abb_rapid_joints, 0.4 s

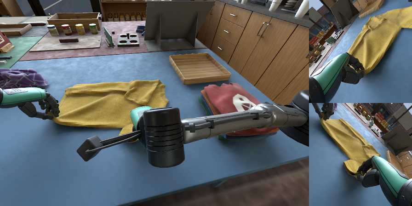R joints 89 34 -82 138 38 -98 85, 411 0 38, 8 1 -100, 98 18 8, 0, tips 15 44 121, 21 57 125, 4 56 124, -13 53 122, -27 55 110. L joints 94 88 -83 118 91 -46 -5, 512 296 31, 5 -4 -100, -84 55 -6, 0, tips 16 -44 122, 22 -57 125, 4 -55 124, -13 -53 122, -28 -54 110. Torso joints 141. Base. Head -6 30. Camera 205 -9 378, 70 -9 -71, -10 -99 3
T_ROB_R: MoveAbsJ [89.1,33.7,-81.7,137.6,38.1,-98.3,84.7], vmax, fine, tool0;
T_ROB_R: g_MoveTo 0.0;
T_ROB_R: Set_thumb [15.1,44.4,121.4];
T_ROB_R: Set_index [21.2,57.0,124.6];
T_ROB_R: Set_middle [3.6,56.2,123.6];
T_ROB_R: Set_ring [-12.8,53.0,121.7];
T_ROB_R: Set_little [-27.5,55.2,109.5];
T_ROB_L: MoveAbsJ [94.4,87.8,-83.3,117.8,91.2,-45.9,-4.5], vmax, fine, tool0;
T_ROB_L: g_MoveTo 0.0;
T_ROB_L: Set_thumb [15.9,-44.2,121.9];
T_ROB_L: Set_index [21.8,-57.3,124.8];
T_ROB_L: Set_middle [4.4,-55.3,124.3];
T_ROB_L: Set_ring [-12.8,-52.6,121.7];
T_ROB_L: Set_little [-27.8,-54.4,109.5];
Set_torso [140.6];
Set_base [0.0,0.0,0.0];
Set_head [-6.0,29.9];

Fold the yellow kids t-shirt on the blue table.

T_ROB_R: MoveAbsJ [90.0,33.4,-79.8,136.8,40.2,-98.7,83.6], vmax, fine, tool0;
T_ROB_R: Set_thumb [16.5,52.1,118.4];
T_ROB_R: Set_index [20.6,49.4,121.7];
T_ROB_R: Set_middle [3.8,54.6,122.9];
T_ROB_R: Set_ring [-12.8,52.9,121.7];
T_ROB_R: Set_little [-27.4,55.1,109.5];
T_ROB_L: MoveAbsJ [94.5,88.0,-83.0,118.4,89.7,-46.2,-1.8], vmax, fine, tool0;
T_ROB_L: Set_thumb [16.7,-52.9,118.5];
T_ROB_L: Set_index [21.0,-49.4,121.8];
T_ROB_L: Set_middle [4.5,-52.6,123.2];
T_ROB_L: Set_ring [-12.8,-52.5,121.7];
T_ROB_L: Set_little [-27.7,-54.2,109.5];
Set_base [0.0,-0.1,0.0];
